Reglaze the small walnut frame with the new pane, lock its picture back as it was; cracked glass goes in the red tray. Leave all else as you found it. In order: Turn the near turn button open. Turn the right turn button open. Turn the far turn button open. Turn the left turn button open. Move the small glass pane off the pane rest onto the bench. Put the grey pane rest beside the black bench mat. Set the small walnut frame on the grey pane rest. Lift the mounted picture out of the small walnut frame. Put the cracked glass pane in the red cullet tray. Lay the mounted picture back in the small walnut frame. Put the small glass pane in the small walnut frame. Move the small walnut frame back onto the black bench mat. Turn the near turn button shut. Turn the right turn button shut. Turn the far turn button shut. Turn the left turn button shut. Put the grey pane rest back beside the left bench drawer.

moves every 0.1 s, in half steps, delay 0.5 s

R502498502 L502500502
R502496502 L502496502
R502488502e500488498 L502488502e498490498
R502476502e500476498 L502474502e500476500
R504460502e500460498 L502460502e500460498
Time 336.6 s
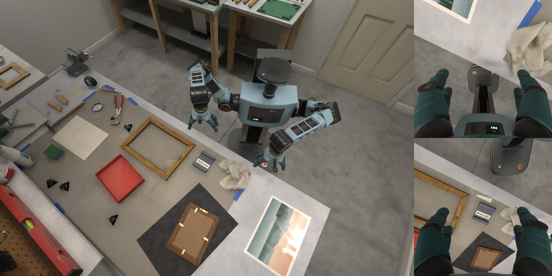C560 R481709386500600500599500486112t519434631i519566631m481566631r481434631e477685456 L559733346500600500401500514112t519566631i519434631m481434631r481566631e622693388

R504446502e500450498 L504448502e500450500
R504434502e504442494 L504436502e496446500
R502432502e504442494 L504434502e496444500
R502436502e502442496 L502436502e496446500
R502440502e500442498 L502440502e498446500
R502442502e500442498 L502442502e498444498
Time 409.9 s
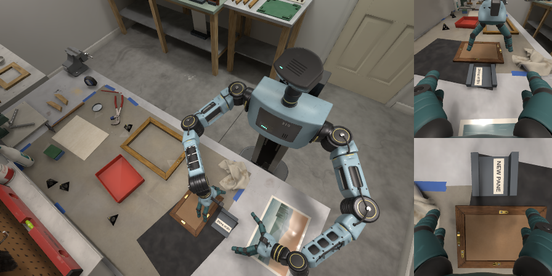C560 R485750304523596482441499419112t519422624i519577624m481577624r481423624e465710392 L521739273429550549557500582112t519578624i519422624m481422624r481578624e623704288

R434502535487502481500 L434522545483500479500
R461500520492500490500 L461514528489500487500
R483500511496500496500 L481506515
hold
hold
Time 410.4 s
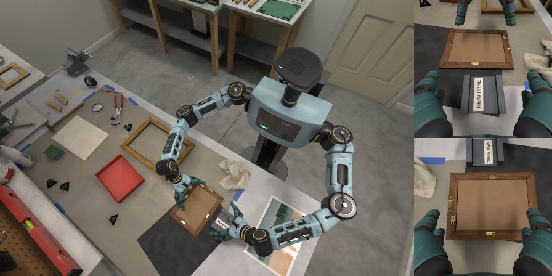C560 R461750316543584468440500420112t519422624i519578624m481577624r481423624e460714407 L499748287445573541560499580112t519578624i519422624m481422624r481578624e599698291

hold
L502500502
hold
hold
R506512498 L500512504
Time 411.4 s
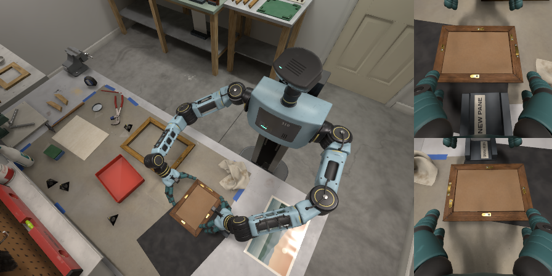C560 R454751319548579463440500420112t519422624i519578624m481578624r481423624e460714409 L492751291451579537560500580112t519578624i519422624m481422624r481578624e591697294

R514514493 L492514510
R512506495 L496506508
hold
R506500498
hold
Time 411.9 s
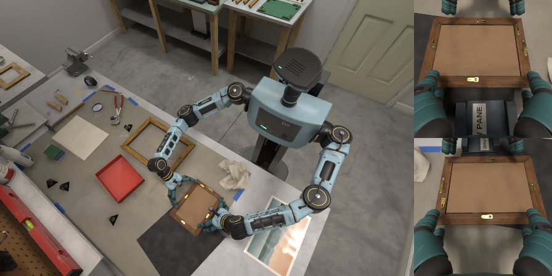C560 R456760318549579464440500420112t519422624i519578624m481578624r481423624e462718408 L488760293452580536560500580112t519578624i519422624m481422624r481578624e587702297

hold
Lm500502501
R508498496500500500500 L498498506
L496498508
R510498496 Lr500498501
Lm500502501
hold
R510498496496500494500 L496498508506500506500m500503501r500497502
R508496496489500483500 L498496508513500517500
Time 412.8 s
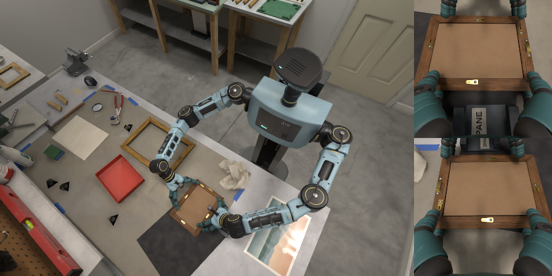C560 R457761317548580464440500420112t519422624i519578624m481578624r481422624e462718407 L488761294452580536560500580112t519578624i519422624m481421623r481579623e586702297

R508494498481500475500 L500494506521500527500
R508492498477500469500m500499501 L500492506525500531500r500496503
R508492496475500467500 L500492508525500533500
R510492496473500467500 L500490508524500535500m500503502r500495503
R510494496473500467500 L498490508526500535500
R510494496473500467500m500497502r500502501 L498490510526500535500m500503503
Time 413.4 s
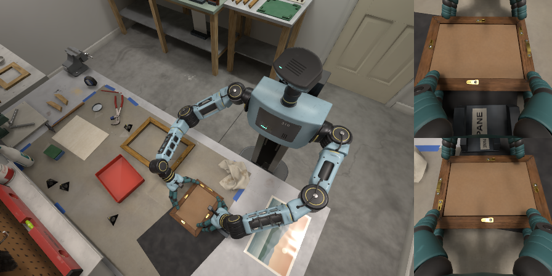C560 R457761317551577462440500420112t519422624i519578624m481579623r481422624e462719408 L488761294449577538560500580112t519578624i519422624m481422623r481580623e589705296

R512494495477500471500 L496492510523500529500r500494503
R514494495485500479500m500495503r500504502 L496496510515500521500m500504503
R514496493r500505503 Lm500505503
Rm500494504
Rm500493504r500506504 Lm500505503
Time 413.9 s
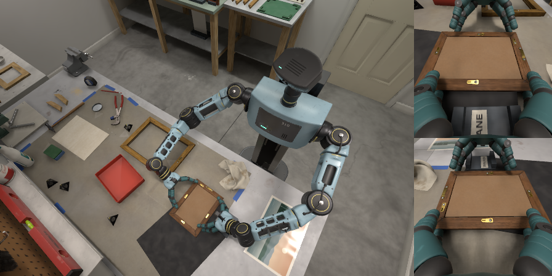C560 R456759317566557451440500420112t519422624i519578624m481580622r481420622e464723408 L488759293435558549560500580112t519578624i519422624m481421623r481579623e595714296

Rr500507504 Lm500506503
R516496493m500492504 L493494514r500493504
R516490493r500508505 L493488514
R516480493m500491504r500509505 L495478514m500506504
R522468491m500491505 L500468510m500507504r500492504
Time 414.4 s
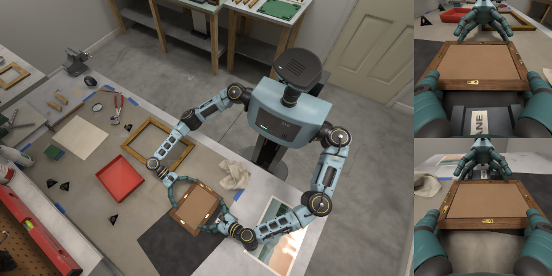C560 R456759318571547447440500420112t519422624i519578624m481581622r481419622e465725407 L488759293429547553560500580112t519578624i519422624m481420623r481579623e596718297

R533462485m500491505r500510506 L510460506
R555466476m500490505r500511506 L532464497
R578476467498498498500r500512507 L557472488502500504500r500491505e557488478
R600484458m500489506 L579482481502498504500m500508504e577496477
R612490455498496498500r500513507 L591490478e587498482
R616494453r500514507 L595494476502498502500r500490506e583502486
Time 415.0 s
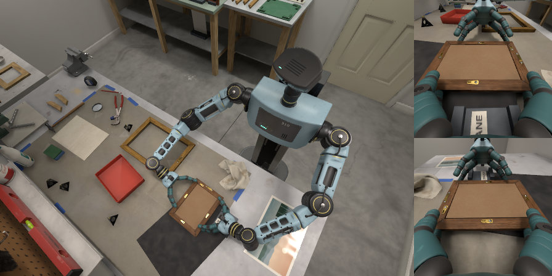C560 R457756317571547447440500420112t519422624i519578624m481580622r481419622e464724408 L489756293429547553560500580112t519578624i519422624m481421623r481579623e598716295

R618496453m500489506r500515508 L595494474e584500494
R616498453r500516508 L593496474502500502500r500489506e578498497
R612498455496498496500 L589498478502500502500m500508504
R594504462m500488506r500517508 L573502485r500488506
R573508471498498498500 L550506492
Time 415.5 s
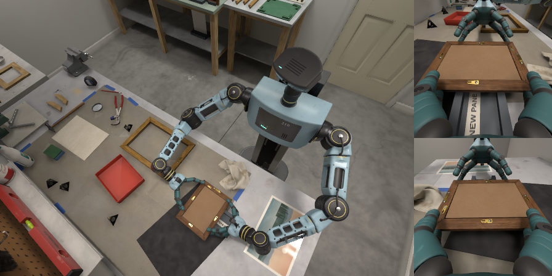C560 R470752312571547448441500420112t519422624i519578624m481580623r481418622e465727410 L503753288428547552558500581112t519578624i519422624m481421623r481580623e614715291

R549514480498498498500r500518509 L524512501m500509505r500488506
R531516487m500487507 L506516506
R520518493r500519509 L495516512r500488506
R516516495r500519508 L491516514m500510506
R516516495m500486507r500519508 L491516514m500511506
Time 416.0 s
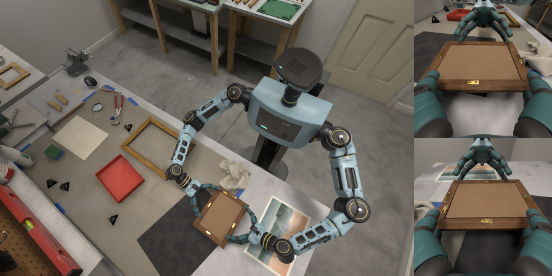C560 R489753304572547449442500419112t519422624i519578624m481579623r481419622e468730407 L522753281428547551557500582112t519578624i519422624m481421623r481579623e628714290

R514514495m500485507 L489516514
R514512493 L489512512m500512506
R512510491m500484508r500519509 L488508509m500513506
R511506482 L486504501
R509502472m500484507r500519508 L482500491m500513507r500488506
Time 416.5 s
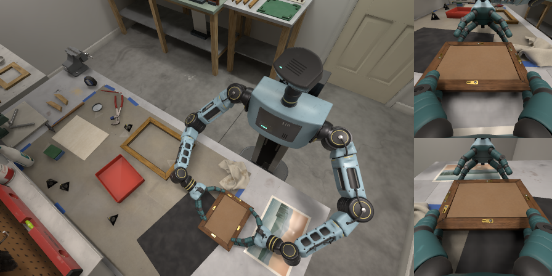C560 R492756303573547450443500418112t519422624i519578624m481580623r481421623e469731406 L525756280428547551558500582112t519578624i519422624m481420623r481578624e629715291

R506500458m500484507 L479498479
R502498448 L475498469m500513507
R502498444 L474498463m500514507
R502496444 L474496465
R504498452m500485507r500516507 L475496473
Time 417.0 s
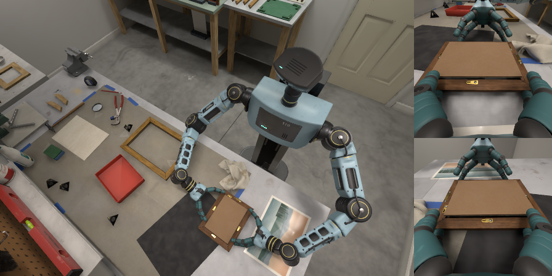C560 R491759302573547449443500418112t519422624i519578624m481579623r481422624e470732404 L525759279428547551558500582112t519578624i519422624m481421623r481579624e627717291

R508498462498502500500r500515507 L479496483500500502500m500514507
R511498472506502510500 L480498495492500492500m500515507r500487506
R517498481513500521500r500515507 L482498507485500481500
R519498487519500529500r500514507e493466476 L481498515479500471500e484462489
R520500491521500531500r500514506 L483498517477500469500
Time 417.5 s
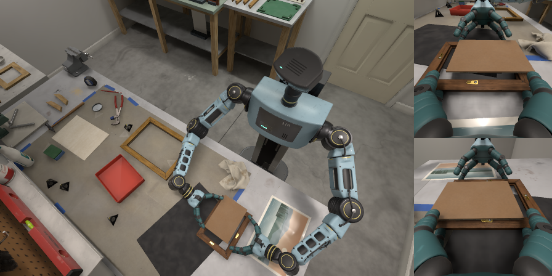C560 R489759293573547450443501418112t519422624i519578624m481578624r481424625e473729393 L523759270428547551558500582112t519578624i519422624m481421623r481579624e618717291

R512500497515500525500 L491500512483500477500m500515506
R504498502m500487506 L500498506
R498496506 L506496500r500486507
R494494508500500500500r500511505 L508494498
R494494508m500493503r500507503 L508494498m500508504r500491504
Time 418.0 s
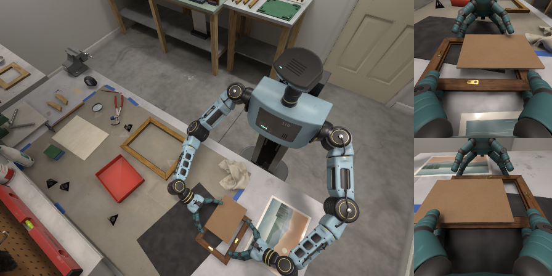C560 R488760290566559454442500418112t519422624i519578624m481577624r481423625e473724389 L521759267434559547557500582112t519578624i519422624m481421624r481579623e616711290

Rm500497501r500503501 L506494498m500503501r500496501
Rm500501499r500499499 Lm500498500r500500499
Rm500509496r500491496 Lm500491496r500508496
R500498504m500511495r500489495 Lm500489495r500510495
Lr500509496
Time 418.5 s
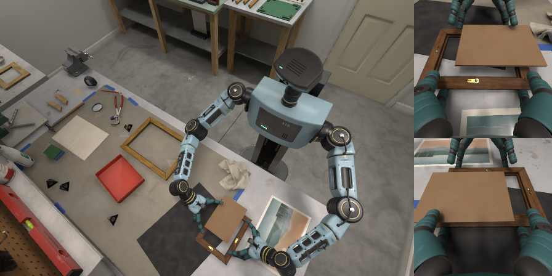C560 R488759290561566457442500418112t519422624i519578624m481568629r481432629e471722389 L522759266439567543557500582112t519578624i519422624m481432628r481569628e616709289

Rm500505497r500495497 Lm500495497
hold
hold
R492484510t500506504i500494504m500494504r500505504 L507490514498500498500t500495504i500506504m500503503r500496503
R481466515t500512507i500488507m500488507r500511507 L511482527m500503503
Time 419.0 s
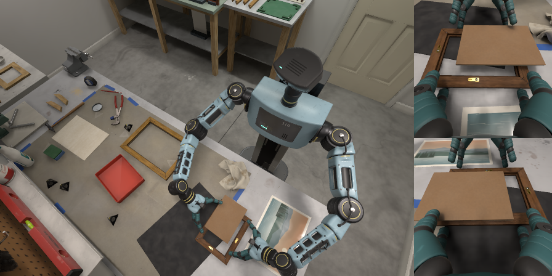C560 R487759291561566457442500418112t519422624i519578624m481575626r481426626e471722390 L523759266439566543557500582112t519578624i519422624m481426626r481574625e616709289

R465440528t500512506i500488506r500512506 L508472548496500496500t500494504i500506504m500504503r500495503
R456422538496496502500t500512503i500488504m500489504r500513504 L499466564496500494500t500497501i500502501r500498501
R456424540490488508500t500510501i500490502m500489502r500511502 L481472569t500493503i500508503m500508503r500493503
R464442536479478513500t500513500i500486501m500486501r500514501 L465482565498500496500t500499501i500501501m500504502r500498502e490484498
R477466529469468519500t500512500i500488500m500488500r500513500 L458492550m500502501r500499501
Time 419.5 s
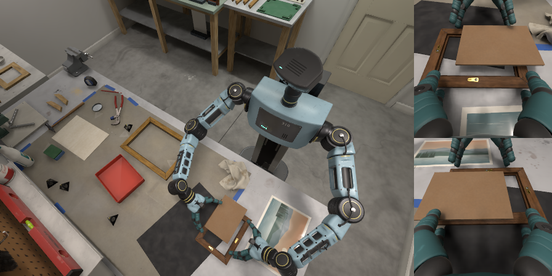C560 R486757292561566457442500418112t519428628i519573627m481573627r481427627e470722391 L523758267439567543557500582112t519575627i519426627m481424625r481575626e618709289

R487486523463460522500t500512500i500489500m500489500r500512500 L458496536i500498499
R497496520459456526500t500512500i500489500m500489500r500512500 L465498530
R499500520457454528500t500512500i500488500m500489500r500512500 L469498527
R501502520455454528500t500512500i500489500m500489500r500512500 L471498525
R501502520455454528500t500512500i500489500m500489500r500512500 L473498523
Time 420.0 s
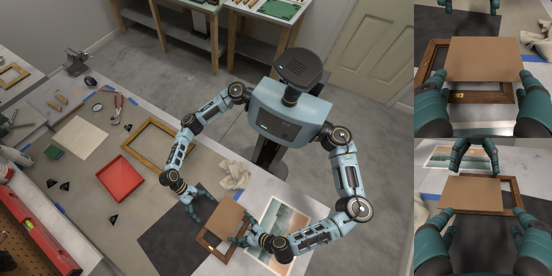C560 R478745298561566456450489414090t519448631i519554631m481554631r481446631e466718396 L519754279441570541557500582112t519570629i519430629m481430628r481570629e621705288

R501502520455454528500t500512500i500488500m500489500r500512500e495504514 L477498519
R499502520455456528500t500512500i500488500m500488500r500512500 L483498515
R499502520455456528500t500510500i500488500m500488500r500512500
R499502518455456530500t500505500i500488500m500487500r500511500 L498496504t500490502i500505502m500504502r500493502
R499502518455456530500t500503500i500494500m500494500r500506500 L508484498498500500500t500484502i500511503m500510503r500487503
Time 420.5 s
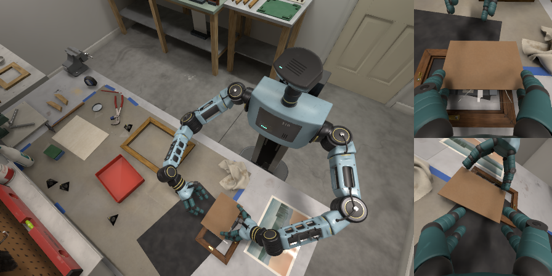C560 R477745302563564456483456412055t519467631i519538631m481539631r481463631e465720399 L513754284441570541557500582112t519571629i519429628m481430628r481571629e616705288

R501502518455456530500i500495500m500494500r500504500 L516470497494500500500t500489501r500489502
R501502520455456528500t500505499i500494498m500494498r500506498 L530458505482494497500t500488500i500513501m500512501r500487501
R501500520457458528500t500501500i500498500m500498500r500501500 L539454520466490495500t500488500i500512500m500513500r500488500e556438492
R501502516463464522500 L546460540446484492500t500488500i500511500m500512500r500488500e562422495
R501500512471474517500 L547468560432480491500t500488500i500511500m500512500r500488500
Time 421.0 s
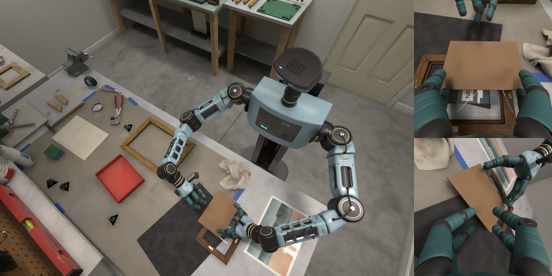C560 R477745305564563455519431430026t519480631i519522631m481522631r481479631e464721403 L510753285441570541557500582112t519561631i519434630m481433630r481565630e615705288

R502500508483484511500t500499500 L547478572426478491500t500488500i500512500m500512500r500488500
R500500506492492506500 L545480578422478491500t500488500i500512500m500512500r500488500
L543482578422476493500t500488500i500511500m500512500r500488500
L541482576420476495500t500488500i500512500m500512500r500488500
L539482574420474496500t500488500i500512500m500512500r500488500
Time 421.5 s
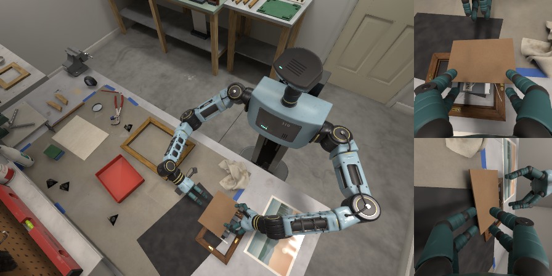C560 R477746308565561455547421460021t519482631i519519631m481519631r481482631e464723406 L517746289442580517551519584076t519543631i519451631m481451631r481547631e625694287

R502498500 L537482570422476499500t500495500i500512500m500512500r500488500
L530482557434480499500t500495500i500512500m500512500r500493500
L524486543450484500500i500506500m500505500r500494500
L515492527468490499500t500498500i500505500m500505500r500496500
L509496514482494499500t500495499i500507498m500507498r500492498
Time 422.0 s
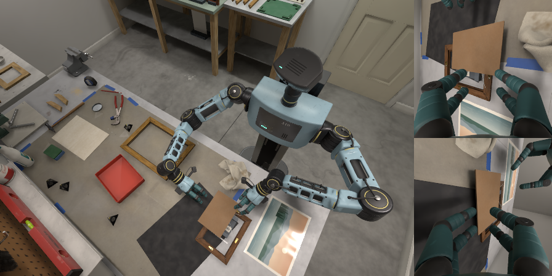C560 R477746309565561455550421465022t519481631i519519631m481519631r481481631e464723406 L526743303449578465541558570039t519524631i519469631m481469631r481529631e620682288

Lt500500499i500502500m500503500r500498500
Lt500501500
L504500502
Lm500499500
hold
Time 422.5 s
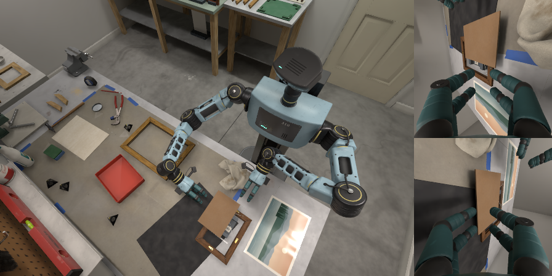C560 R476746309565561455550421465022t519481631i519519631m481519631r481481631e464723406 L530740310454562436535579551022t519518631i519480631m481480631r481519631e603680291

hold
R508510498
R514524495500502500500
R525544487
R533554481500504500500
R537552478
R537540478
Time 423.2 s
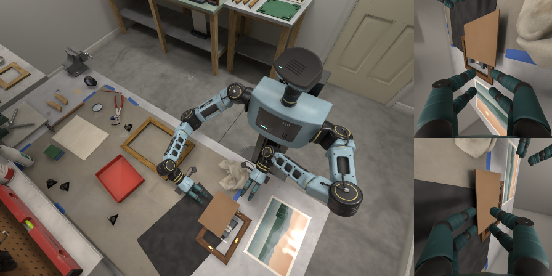C560 R477746309565561455550421465022t519481631i519519631m481519631r481481631e465723406 L531740311454561435535579550022t519519631i519481631m481481631r481519631e602680292

R535524478
R537512478
R537506478
R537502478
R531498479
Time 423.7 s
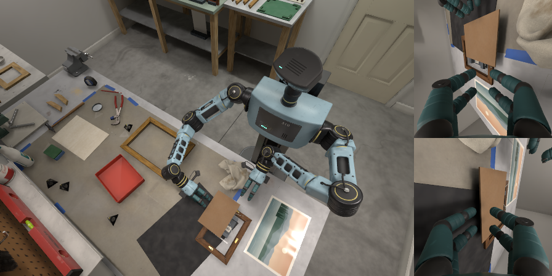C560 R481755306564561454550421464022t519481631i519519631m481519631r481481631e467728404 L531740311454561435535579550022t519519631i519481631m481481631r481519631e602680292

R523498485t500505500i500494500m500494500r500505500
hold
Rt500505500i500494500m500494500r500506500
R504498500t500505500i500494500m500494500r500506500
Rt500505500i500494500m500494500r500506500
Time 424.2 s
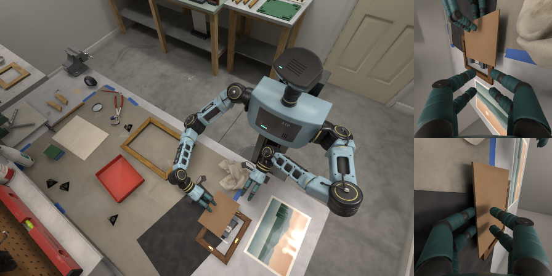C560 R488757301564561454550421464022t519481631i519519631m481519631r481481631e469729401 L531740311454561435535579550022t519519631i519481631m481481631r481519631e602680292

Rt500505500i500494500m500494500r500506500
Rt500505498i500492497m500492497r500508497
Rt500515492i500475486m500475486r500524487
Rt500524485i500463472m500463472r500536473
R502500502500500502500t500526483i500460468m500460468r500538469
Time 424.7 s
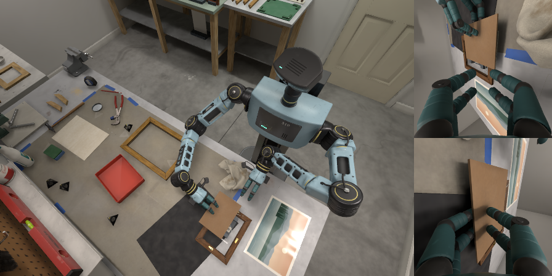C560 R490757299564561454550421464007t519488631i519512632m481512632r481488631e470729400 L531740311454561435535579550022t519519631i519481631m481481631r481519631e602680292

R500502502500500502500r500537470
Rm500462470
R500504502500500500500i500462470
hold
R500502502500500500500
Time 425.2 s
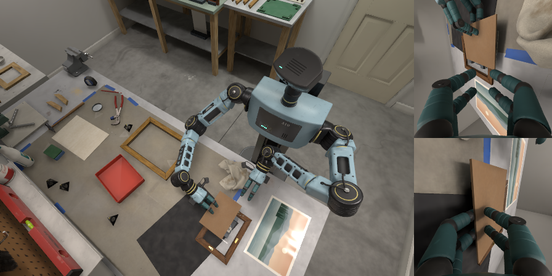C560 R491757299565560453549420465000t519492630i519508631m481508630r481492630e470729400 L531740311454561435535579550022t519519631i519481631m481481631r481519631e602680292

R500502502500500500500
R500502502498500500500e498496500
R500500502496500494500
R500496502491500488500
R500490504481500473500
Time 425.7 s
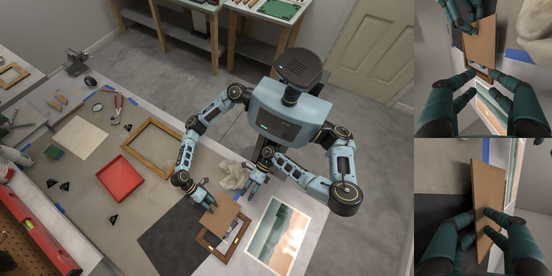C560 R491757299566559452548419466000t519492629i519508630m481508630r481492630e470730400 L531740311454561435535579550022t519519631i519481631m481481631r481519631e602680292

R500486504472500463500
R498478504468500457500
R496468504466500454500t500522486i500463470r500535472
R492452508474500465500
R483438515481500475500
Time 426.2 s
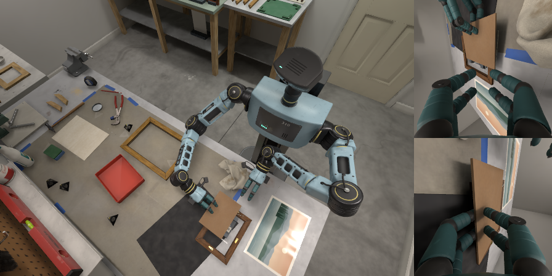C560 R490756299569553450543415469000t519493629i519507630m481507630r481493630e471731401 L531740311454561435535579550022t519519631i519481631m481481631r481519631e602680292

R461432532t500520489i500462468m500462469r500533475
R438432549e471476529
R415438566t500518490m500461468r500532477e464468534
R401442574e465464532
R396446580e467462533
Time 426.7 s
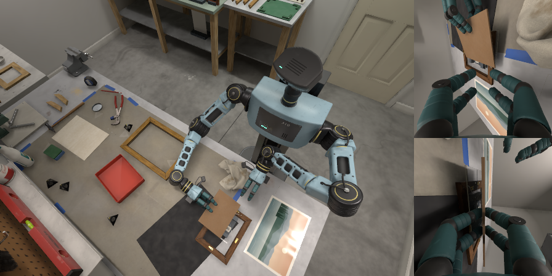C560 R489750300579522443518402487000t519495627i519508630m481508630r481495628e475737403 L531741311454561435535579550022t519519631i519481631m481481631r481519631e602680292

R396450584
R412454594
R429460605
R455466620i500461467m500461467r500531477
R472472633500498500500
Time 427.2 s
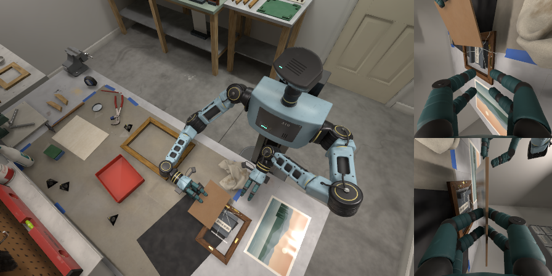C560 R475738310580517442514402490000t519495627i519508630m481508631r481496628e468732410 L531740311454561435535579550022t519519631i519481631m481481631r481519631e602680292

R484476639500496500500e495478612
R490478636e497470608
R495482612
R498486582500496498500
R500490550t500518491i500461466m500460466r500531478
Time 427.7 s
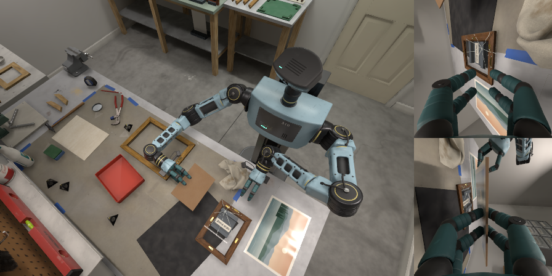C560 R459729330580517442514401490000t519495627i519508630m481508631r481496628e464727424 L531741311454561435535579550022t519519631i519481631m481481631r481519631e602680292

R501494526
hold
R504498506500498500500
hold
R504498502
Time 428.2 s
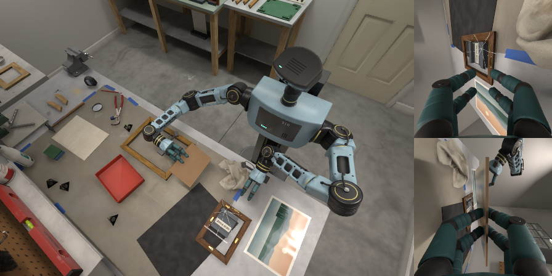C560 R457726353580517443514401491000t519495627i519508630m481508631r481496628e464722441 L531740311454561435535579550022t519519631i519481631m481481631r481519631e602680292

hold
hold
Rt500517491i500460465m500460465r500530479 L500514496
L496532492e490512502
L493562484500498500500e484526499
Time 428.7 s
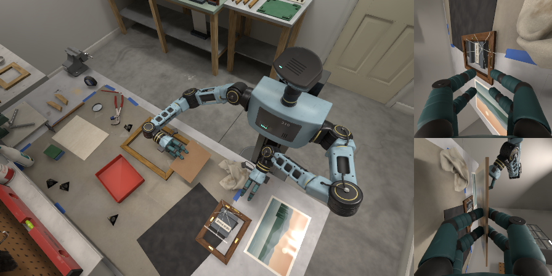C560 R457726355581517444514401491000t519495628i519508630m481508631r481496628e464722442 L531740311454561435535579550022t519519631i519481631m481481631r481519631e602680292

L487582475e478536501
L485584471
L483570469
L481544469
L479524467
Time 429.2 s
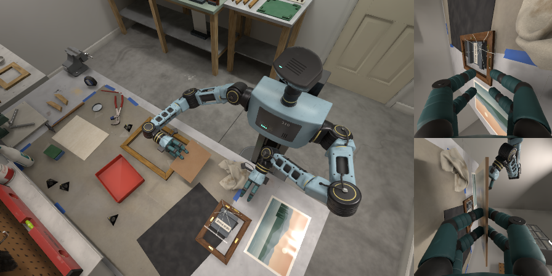C560 R457726355581517444514401491000t519495628i519508630m481508630r481496628e464722442 L530745310455561435535579550022t519519631i519481631m481481631r481519631e601682292

L478510463
Ri500460464m500460464r500530480 L478504463
L481500469
L487498475t500495500i500506500m500505500r500495500
L493498486
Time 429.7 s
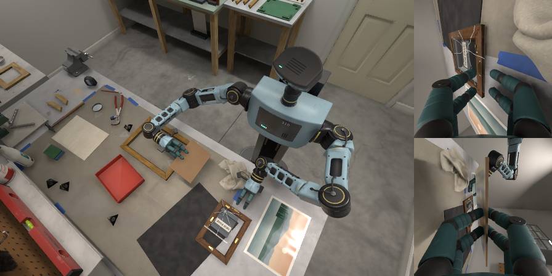C560 R457726355581517444514401491000t519495628i519508630m481508630r481496628e464722442 L526757303455561435535579550022t519519631i519481631m481481631r481519631e598688291

Rt500516492i500460463m500460463 Lt500495500i500506500r500494500
Lt500495500i500506500m500505500r500494500
Lt500501500i500506500r500494500
Lt500502500i500506500m500505500r500500499
Lt500502500i500506500m500505500r500501499
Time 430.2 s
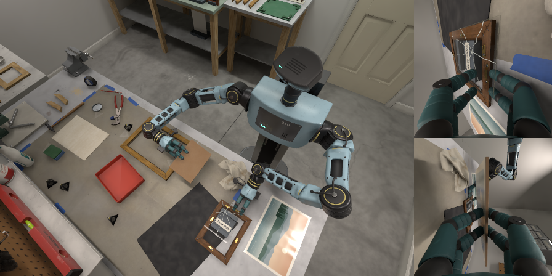C560 R457726355581517444514401491000t519495628i519508630m481508630r481495628e464722442 L522758297455561435535579550015t519516631i519484631m481484631r481516631e599688291

Lm500505500
Li500501499m500505500
Lt500499499i500503498m500501499r500498499
Rm500460462r500529480 Lt500488495i500519490m500516492r500481492
Lt500478489i500533478m500529480r500466480
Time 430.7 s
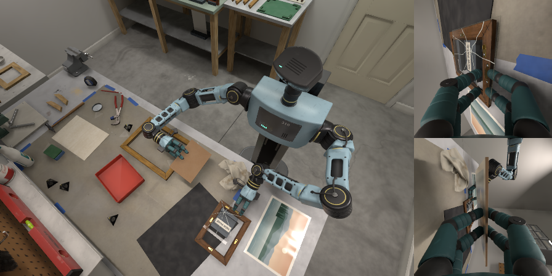C560 R457726355581517444514401491000t519495628i519508630m481508630r481495628e464722442 L522758297455561435535579550007t519515631i519492632m481490631r481513631e600688291

Lt500473484i500540467m500537470r500460470
L504500502500500500500t500475485r500462471
L504504502500500500500t500476486i500539467
L504504502500500500500t500477486m500535471e496498502
Rt500515493i500460462r500529481 Le494498504
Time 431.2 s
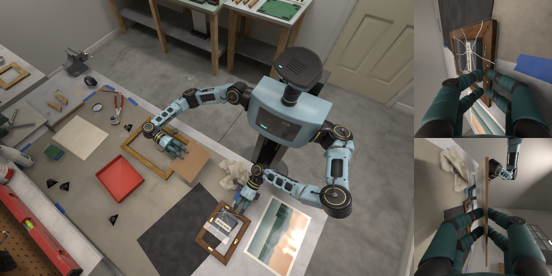C560 R457726355581517444514401491000t519495628i519508630m481508630r481495628e464722442 L521758297455561435534579550000t519511629i519495631m481495630r481511630e599688291

L504502500500500498500
L504502500498500500500
L504498502494500504500
L504494502488500507500
L504484502475500517500
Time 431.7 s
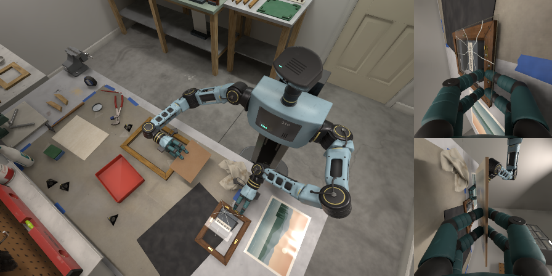C560 R457726355581517444514401491000t519495628i519508630m481508630r481495628e464722442 L521757297454558433533581548000t519510629i519495630m481496629r481510630e599688291

L504476502463500524500e470510511
L504466504457500530500e459510516
L504456506457502530500
Ri500460461m500459461r500528482 L504440504469500521500t500479488r500465473
L504424502486500509500
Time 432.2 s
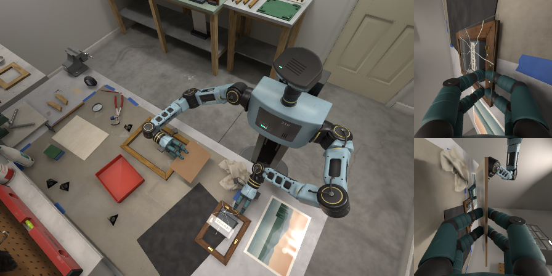C560 R457726355581517444514401491000t519495628i519507630m481508630r481495628e464722442 L522756297451551429529586542000t519510629i519496630m481497629r481509630e597689292

L504408500500500500500e530444493
L504400498510500492500t500481490m500535470r500467476e546432492
L515402489514502491500e569428489
L527410475514502491500t500482491i500538466m500536468
L550428450512506493500
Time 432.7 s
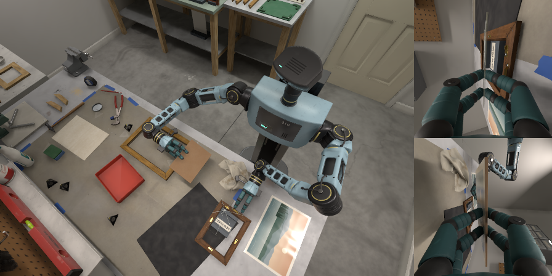C560 R457726355581517444514401491000t519495628i519507630m481508630r481495628e464721442 L522747297445525420514597520000t519508627i519497630m481496629r481507628e592689294

L571446427508508494500e653464487
L588460410504508496500e674480496
L596466404502510498500e694512508
L598468404502510500500e699542525
L598468404502510500500e698570543
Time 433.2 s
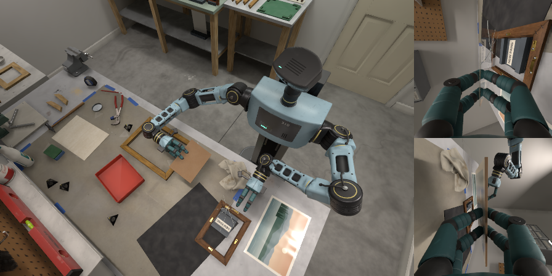C560 R456726355581517444514401491000t519495628i519507630m481508630r481495628e464722442 L525729294446535424520594528000t518507627i519496630m481495630r481506628e607676291

L598470404502508500500i500539465m500537467r500468477e678574560
Rt500515493i500460460m500459460r500528483 L594472406500508500500e653570571
L577476423500506500500e611558563
L556480444500506502500
L535488468
